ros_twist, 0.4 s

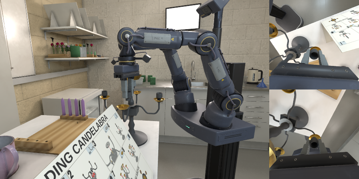R 480 -59 1177, -17 0 -99, 0 -100 0, 28. L 576 200 1180, -1 1 -100, 77 64 0, 28. Base. Camera 724 815 1330, -27 -94 -20, -96 28 -1

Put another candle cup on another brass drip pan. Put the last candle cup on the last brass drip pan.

right_twist: {linear: {x: 0.000, y: 0.000, z: 0.000}, angular: {x: 0.00, y: 0.00, z: 0.00}}
right_gripper: {position: 0.000}
left_twist: {linear: {x: 0.027, y: -0.001, z: -0.006}, angular: {x: -0.02, y: 0.01, z: 0.22}}
left_gripper: {position: 0.000}
cmd_vel: {linear: {x: 0.000, y: 0.000}, angular: {z: 0.000}}
